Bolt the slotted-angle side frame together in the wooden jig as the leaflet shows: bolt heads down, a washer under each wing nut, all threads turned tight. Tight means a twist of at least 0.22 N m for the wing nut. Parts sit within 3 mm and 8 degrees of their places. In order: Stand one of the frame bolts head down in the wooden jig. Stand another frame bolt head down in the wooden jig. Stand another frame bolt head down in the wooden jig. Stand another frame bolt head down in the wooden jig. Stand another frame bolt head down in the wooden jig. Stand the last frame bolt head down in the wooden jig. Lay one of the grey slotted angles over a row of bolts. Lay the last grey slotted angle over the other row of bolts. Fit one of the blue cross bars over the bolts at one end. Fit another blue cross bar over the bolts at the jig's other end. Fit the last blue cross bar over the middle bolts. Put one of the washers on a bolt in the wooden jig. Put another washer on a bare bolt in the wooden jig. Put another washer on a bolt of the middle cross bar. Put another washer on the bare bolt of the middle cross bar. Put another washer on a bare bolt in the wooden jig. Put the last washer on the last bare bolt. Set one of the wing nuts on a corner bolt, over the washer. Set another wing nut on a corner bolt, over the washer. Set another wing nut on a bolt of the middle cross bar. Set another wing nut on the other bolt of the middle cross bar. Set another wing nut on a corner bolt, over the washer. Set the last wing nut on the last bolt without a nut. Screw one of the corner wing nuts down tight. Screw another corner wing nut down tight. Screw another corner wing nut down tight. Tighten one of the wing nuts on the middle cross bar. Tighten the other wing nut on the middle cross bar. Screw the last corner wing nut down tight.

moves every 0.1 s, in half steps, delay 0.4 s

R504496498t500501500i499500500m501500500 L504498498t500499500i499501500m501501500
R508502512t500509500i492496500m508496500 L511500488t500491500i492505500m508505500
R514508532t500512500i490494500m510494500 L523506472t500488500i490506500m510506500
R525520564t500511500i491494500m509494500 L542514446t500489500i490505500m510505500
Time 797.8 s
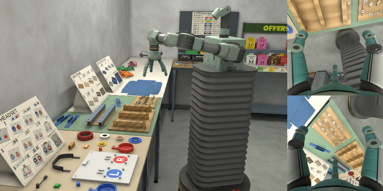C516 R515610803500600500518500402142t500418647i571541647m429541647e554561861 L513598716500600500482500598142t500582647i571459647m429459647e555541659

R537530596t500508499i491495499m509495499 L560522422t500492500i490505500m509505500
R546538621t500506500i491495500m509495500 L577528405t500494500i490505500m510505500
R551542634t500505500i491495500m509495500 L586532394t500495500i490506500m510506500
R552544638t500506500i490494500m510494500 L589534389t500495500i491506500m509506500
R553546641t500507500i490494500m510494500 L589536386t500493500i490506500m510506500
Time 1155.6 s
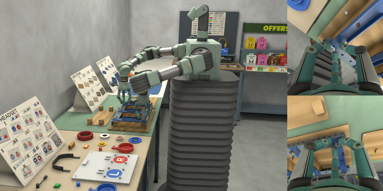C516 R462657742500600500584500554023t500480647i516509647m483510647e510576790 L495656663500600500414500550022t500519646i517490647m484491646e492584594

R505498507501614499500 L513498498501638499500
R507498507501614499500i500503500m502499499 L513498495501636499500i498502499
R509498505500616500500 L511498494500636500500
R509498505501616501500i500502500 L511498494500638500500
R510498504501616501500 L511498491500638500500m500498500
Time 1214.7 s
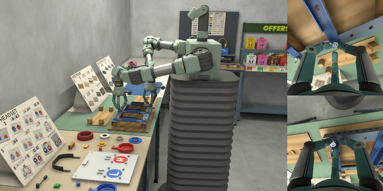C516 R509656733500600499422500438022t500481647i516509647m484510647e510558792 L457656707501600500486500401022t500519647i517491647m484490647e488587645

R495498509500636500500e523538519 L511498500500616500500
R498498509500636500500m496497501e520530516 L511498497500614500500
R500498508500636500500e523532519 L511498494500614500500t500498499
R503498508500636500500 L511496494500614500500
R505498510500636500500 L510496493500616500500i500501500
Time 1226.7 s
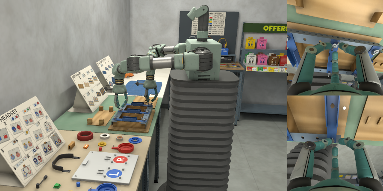C516 R508652738500600500550500587022t500481646i516509647m484509646e522573804 L457652706500600500442500581022t500519647i516490647m484491647e485571644

R502498486500360500500 L503496494500384500500
R505498488500362500500 L503498494500384500500
R508496488500362500500 L503498494500384500500
R509496490500360500500 L504496493500382500500
R511496491500360500500 L504496493500384500500
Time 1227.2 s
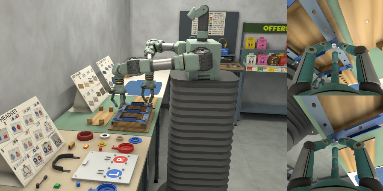C516 R507652736500600500447500585022t500481646i516509647m484509646e516564799 L457652705500600500400500504022t500519647i516490647m484491647e485574643

R511498494500364500500e482468470 L505498491500386500500
R513498495500366500500e491484486 L507498493500388500500
R513498498500366500500e494488489 L510498493500386500500
R513500501500372500500e489478479 L510500495500392500500
R508516500500418500500 L508516497
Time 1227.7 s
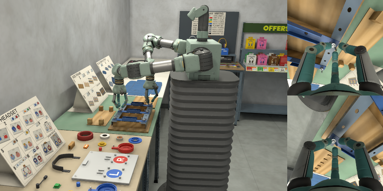C516 R508652734500600499400500493022t500481646i516509647m484509646e511554792 L457652704500600500435500424022t500519647i516490647m484491647e485578641

R504530498500478500500 L503530497500484500500
R498528496501550499500e496536502 L497528497500542500500
R494514497500600500500 L496514499500582500500
R493504499501628501500m499499501 L494500503501604501500
R493500502501636501500 L496498504500610500500m500499500
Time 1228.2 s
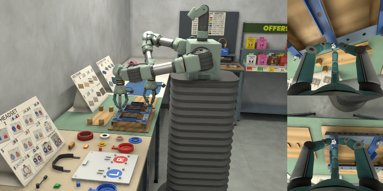C516 R510654734500600499441500419022t500481646i516509647m484509646e508549788 L459654703500600500502500400022t500519647i516490647m484491647e486583639

R493498505500638500500m497498501 L496498504500610500500
R492498506500638500500 L496498504500610500500i500502500m500498500
R495498509500638500500m496498501 L499496504501610501500i499502500m500497500
R498498509500638500500 L497496506501610501500
R500498508500638500500m496498501 L500496506500610500500i499502499m500497500
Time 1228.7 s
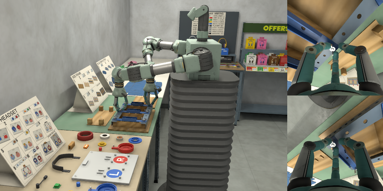C516 R508657734500600500401500486022t500481646i516509647m486511646e510559792 L457657704501600500441500419022t500519647i517489647m483492647e486582641

R502498510500638500500m495498501 L502498507500612500500
R505498510500638500500 L502498507500612500500i499503499
R506498508501638501500t500501500 L503498506501612501500i498503499
R507498507501638501500 L506498505501610501500
R509498505501638501500e523536513 L509496505501610501500i498504499
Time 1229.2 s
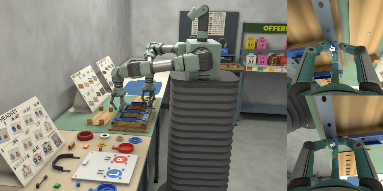C516 R507657736500600500440500580022t500481646i516509647m485509647e517570799 L456657706501600500400500491023t500519647i517489647m483491646e486578644

R509498505500638500500t500502500m497500500 L509496505500610500500m501499500
R510498504500636500500m498500500 L510496504500610500500i498504499
R511500502500636500500 L510498501500612500500
R514500499500638500500t500502499m500501500 L510498501500612500500
R514498497500638500500t500503499m502501500 L511498500500612500500
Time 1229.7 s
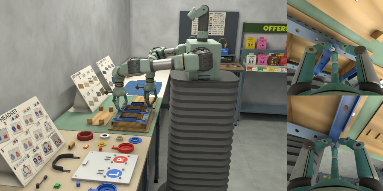C516 R508657738500600500542500591024t500480647i516509647m482508647e523580803 L457657707500600500429500570023t500519647i517490647m483490647e486575647

R513498495501638499500 L511496500500610500500
R510498493501638499500m502500500 L511498497500610500500m502500500
R509498490501638499500 L510498495500610500500e500500500
R508498488501638501500t500502499 L510496493500610500500
R507498487501638501500 L510496493500610500500
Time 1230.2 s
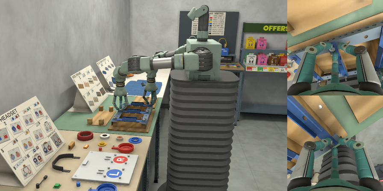C516 R510657738500600499600500508024t500481647i516509647m482510647e529589805 L459657708500600500507500600023t500519647i516490647m483489647e486572648

R504498487500638500500m501499499 L508496491500612500500
R501498487500638500500t500501499 L507498490500612500500m502500499
R500498489500638500500 L505498488501612499500i500503499
R497498489500638500500m500497499e502528483 L504498490501610499500
R495498490500638500500e495512487 L502496489500610500500
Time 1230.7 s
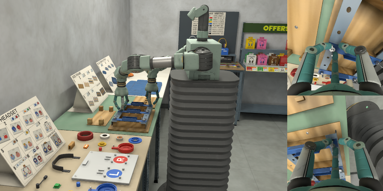C516 R511657736500600500555500416022t500482647i516509647m483511647e533599803 L460657707500600500580501561022t500519647i516491647m483490647e486570647

R493498493501630499500e490502493 L501496490500604500500
R496498496501590499500t500499500m499496500e494500495 L501496493500574500500
R497498497500544500500 Lm503498500
R501496499t500499501
Rm498496501
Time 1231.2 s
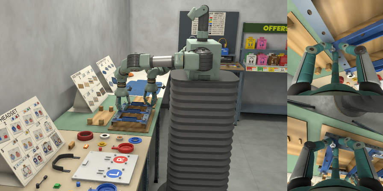C516 R510657734500600500453500412022t500482646i516509647m484511646e535608799 L461657705500600500598500479022t500519647i516491646m483492647e485568646

Rm498496500
Rm498496500 Lm503496499
R503492500500478500500m498496500 L503492500500482500500
R507482501500432500500m497496500 L504482504500444500500
R510474504501390501500 L505472507500410500500m503496500
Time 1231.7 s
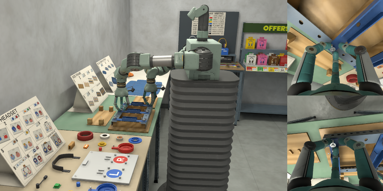C516 R510657734500600499429500429022t500481647i516509647m485510647e534608798 L460657705500600500590500457022t500519647i517491647m483492647e485567646

R510472507501368501500 L505470507500390500500i499501499
R509478508500362500500 L502476504500384500500i500498501
R507486507500362500500m501502500 L499486504500384500500m499501500
R505492507500362500500m502503500 L496494502499384501500m498502500
R503496508500360500500 L496498502500384500500i500499500
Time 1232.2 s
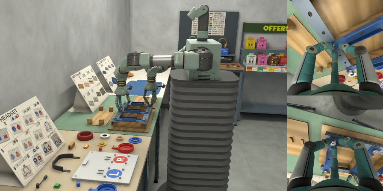C516 R510654734500600500467500406022t500481647i516509647m482507647e532603800 L461654706500600500600500492021t500519647i516493646m485489646e485566646

R500496508500360500500 L497498500500382500500m498501500
R498496509500360500500 L499496499500382500500m499501500e501520501
R496496507500362500500 L497498497499382501500
R493498505500362500500 L498498496500384500500
R492498503500360500500 L498498496501384501500
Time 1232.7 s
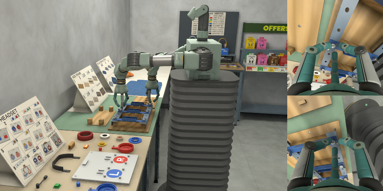C516 R511652737500600500567500426022t500481647i516509647m483509647e529591804 L460652707500600500568500573022t500519647i516491647m484490646e485566646

R492498500500360500500e479452497 L500496497501384501500
R493496499500360500500 L503496497500384500500
R491496498500362500500 L501496496500382500500
R491496495500362500500 L501498496500382500500
R493498493500360500500 L500498497499382501500
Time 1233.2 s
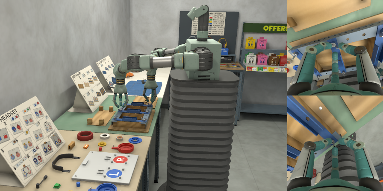C516 R510652738500600500597500525022t500481647i516509647m483509647e526581805 L459652707500600500484500599022t500519647i516491647m484491646e485570646

R495498490500360500500 L501498499500384500500
R497496489500360500500e472454480 L501496499500384500500
R498496487500362500500e469450474 L501496499500384500500
R499496486499360501500 L500498500500382500500
R501498487500360500500 L500498500500382500500
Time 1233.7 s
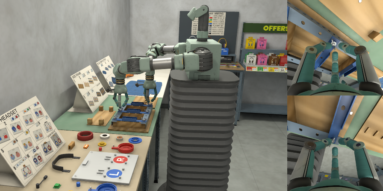C516 R507652738500600500524500597022t500481647i516509647m483509647e521571803 L458652707500600500412500548022t500519647i516491647m484491646e485572644

R505498488500360500500 L500498500500382500500
R508496488500362500500 L497496500500384500500
R509496490500362500500 L497498497500384500500e506526505
R511496491500362500500 L497498497500384500500
R511498494500364500500e485472478 L496496496500386500500
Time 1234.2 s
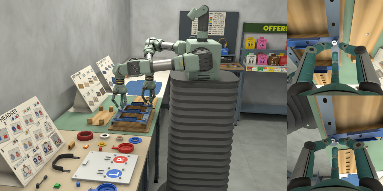C516 R507652735500600500425500566022t500481647i516509647m483509647e515561797 L458652707500600500408500460022t500519647i516491647m484491646e486576644

R514498497500366500500e494490489 L497498494500386500500
R514498499500364500500e492482485 L498496493499386501500
R511504500500384500500e486476477 L500504492499404501500
R507520498500434500500e487500482 L500520494500448500500
R503532497500500500500e499546504 L501532496500494500500
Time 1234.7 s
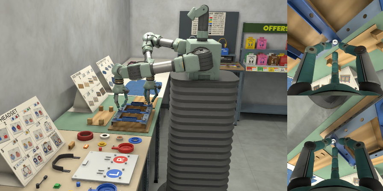C516 R508652734500600500406500466022t500481647i516509647m483509647e510552790 L457652707501600500474500403022t500519647i516491647m484491646e487580644

R498524496500562500500e512562528 L503524500500524500500
R493510499500602500500e520558532 L503510503501536501500
R493500502500620500500 L504500501501540501500
R493500502500626500500 L504498501501540501500
R493500502501626499500m497498500 L504498501500540500500
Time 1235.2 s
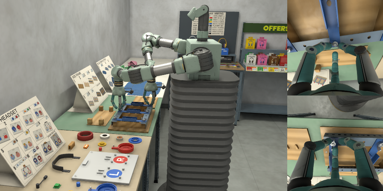C516 R510656733500600499436500423022t500481647i516509647m484510647e508552788 L456656706501600500520500402022t500519647i516490647m484491646e488585644

R493500505501628499500 L503498503500540500500t500498499i502502500
R496498507500626500500m496498501 L504498501500540500500t500497499
R498498509501626501500 L504498501500540500500i503502500
R499498510501626501500m495498502 L504498501500540500500t500496499
R500498508500626500500m495498501 L504498501500540500500i503503501
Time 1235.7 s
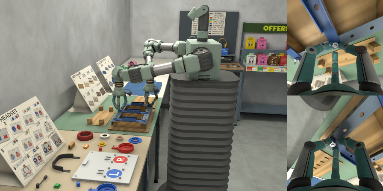C516 R508657734500600499400500505021t500481647i516509647m486511646e512563795 L457657707500600500490500401023t500521647i515489646m484491646e488585645

R503498508500626500500t500501499 L504498501501540501500
R503498508500626500500m495498501 L504498501501540501500t500495498i504503501
R506498508501626501500m495498501 L504498501500540500500
R506498505501622501500t500503499 L506498500500546500500i504504500
R506498505501614501500 L507498501500564500500t500495498
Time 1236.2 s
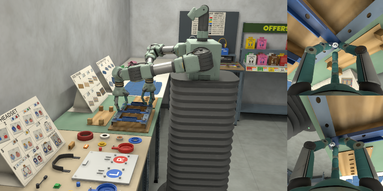C516 R507657736500600500448500586022t500480647i516509647m485510646e518573800 L457657707500600499460500408023t500521647i515489646m484491646e487583646

R507498504500602500500t500505499 L508498500501580499500t500494498
R506498503500592500500t500505498m495497500 L508498500501586499500
R506500503500582500500t500506498 L508498500500582500500i505505501
R506500503501576501500t500507498m495495501 L508498500500576500500i506506501
R506498503501570501500t500508497m494495501 L508498500500572500500t500493497
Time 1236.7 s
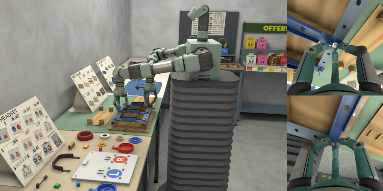C516 R508657738500600500538500593025t500478648i516509647m484511647e524582803 L458657708500600499429500430023t500521647i515489646m484491646e487581646

R503498503501564501500m494494501 L508498500501566499500i507507501
R503500503500560500500t500509497 L507498501501560499500t500492497i508508501
R503500503501554499500t500510497m493493501 L506498500500554500500t500491497
R504500504501550499500t500510496m492492501e503508500 L506498500501550501500
R504498504503546500500t500511496 L507498501501546501500t500490496i510509501
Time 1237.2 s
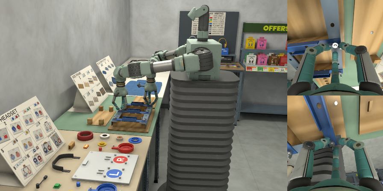C516 R509657738500600500583500555025t500477648i516509647m485512647e528587805 L459657707500600499402500482023t500521647i513487646m484491646e487579646

R503500506501538501500t500511495m492491500 L507498501501538499500
R503500506501526501500m492490500 L506498503500524500500i511510501
Rt500512495 L506498503500512500500t500489496i512511501
Rt500512495m491489500 L506498503500506500500i514512501
Rt500513495m491488500 Lt500488495i514513501
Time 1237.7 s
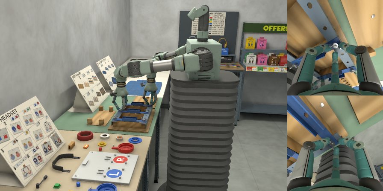C516 R510657737500600500598500520025t500478648i516509647m485513647e529590804 L460657707500600500402500519023t500521647i512486646m484491646e486577645

Rm490488500 Li515513501
R500498506501484499500t500514494m490487500 L504498504501486499500i516514501
R496496507501440499500 L500496506501440499500t500487495
R495488509500414500500t500514494m490486500 L499488507500414500500i517515501
R497472506500434500500t500514494m491487499 L499472504500432500500i516516500
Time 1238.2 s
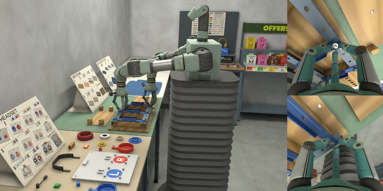C516 R510657737500600500599500514024t500478647i516509647m486513646e530591805 L460657707500600500403500526023t500521647i512486646m484491646e486577645

R503452506501464501500t500505496i506504500m488494499 L503452497500464500500t500497496i519510499m494496501
R512434508501476501500t500495496i513508499m481499497 L508432486500478500500t500507496i524503497m487492500
R525426517500466500500t500483498i520511499m474506496 L514424467499470501500t500518498i531498495m480489500
R537422531500446500500t500475503i516509500m488516500 L525424449500448500500t500525503i509485500m484491500e488466442
R539420544500430500500t500481503m499516501 L527422438500430500500t500518503i497484501e490472425
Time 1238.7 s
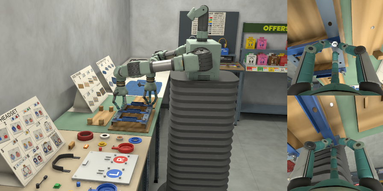C516 R509655739500600500586500552026t500481647i516510647m477507648e528587805 L459655708500600500401500484025t500518647i523492648m484490646e486578646

R525420553500422500500m506511501 L528422434500424500500i490489502e493470422
R519430550501428499500t500496501m505505501 L527428441500430500500t500504501i493494501
R518450533501450499500 L524444454500444500500
L517460467500462497500i498499500
R509492502m501500500 L509480481500480497500
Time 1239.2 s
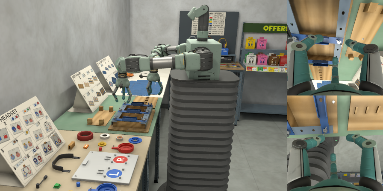C516 R515639745499600500561501579069t500460646i536521647m459519646e532574811 L463639700500600500413500450070t500541646i543482646m464479647e484569635

hold
hold
R501498499500500500500
hold
hold
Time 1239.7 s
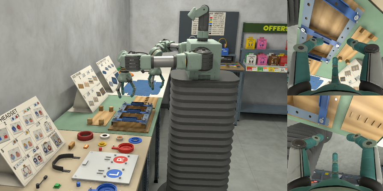C516 R517631751500600500537500593070t500457647i537521647m462522647e540566817 L467629692500600500435500424070t500543647i538479647m463479647e483564623

hold
hold
hold
hold
hold
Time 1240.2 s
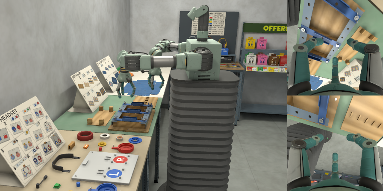C516 R517631751500600500537500593070t500457647i537521647m463522647e540566817 L467629692500600500435500424070t500543647i538479647m463479647e483564623

hold
hold
hold
hold
hold
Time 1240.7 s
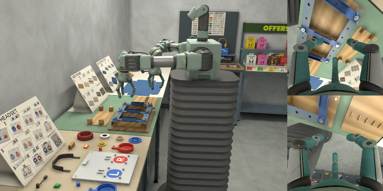C516 R517631751500600500537500593070t500457647i537521647m463522647e540566817 L467629692501600500435500424070t500543647i538479647m463479647e483564623

done
